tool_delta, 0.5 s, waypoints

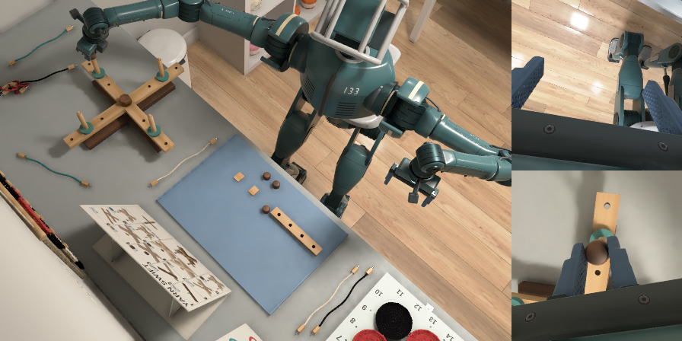R -509 1384 1120, -32 93 16, 46 1 89, 25. L 472 1340 610, 0 100 1, -82 0 57, 110. Base. Camera 2370, 3 89 45, 100 -3 0

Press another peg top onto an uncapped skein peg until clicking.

R500500501500500500519 L500500500500501500500 B500500500
